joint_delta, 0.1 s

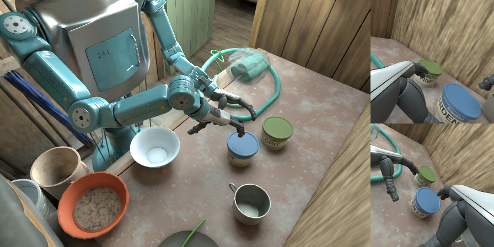R joints 63 1 -41 73 38 -78 1, 596 24 936, -2 3 -100, 74 67 0, 96, tips 15 -31 111, 21 124 112, 4 125 113. L joints 16 13 -23 105 -22 -46 113, 595 154 887, 71 -56 -42, -62 -79 0, 96, tips 15 26 115, 21 -120 115, 4 -120 117. Torso joints 293. Camera 854 -403 1546, -44 49 -75, 74 67 0

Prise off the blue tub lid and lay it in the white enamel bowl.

R553461475371523563476500t500500500i500500500m500500500 L550486457413455521565500t500495503i500504503m500504503
